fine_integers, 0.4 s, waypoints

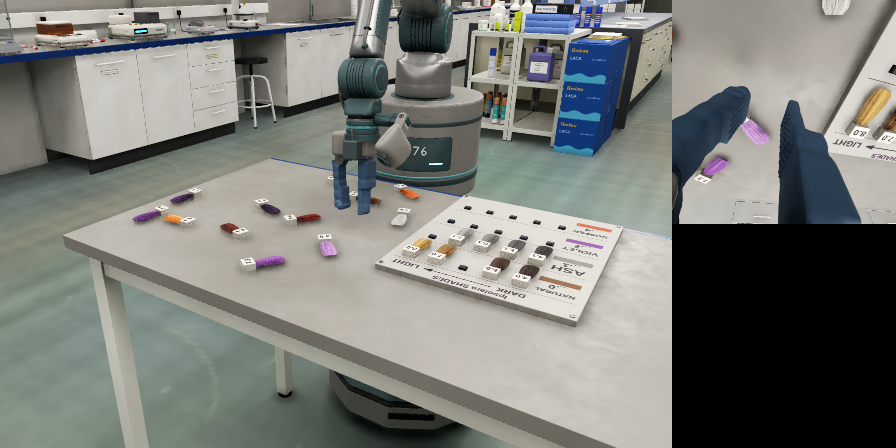R 568 -157 69, 16 1 -99, 53 85 9, 35. Base. Camera 1616 -144 478, -92 -6 -39, -6 100 0
56846,-15657,6923,8310,28708,747,3478,0,0,0

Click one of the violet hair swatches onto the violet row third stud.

53292,-30627,6927,8968,28930,824,3478,-5,-5,-3
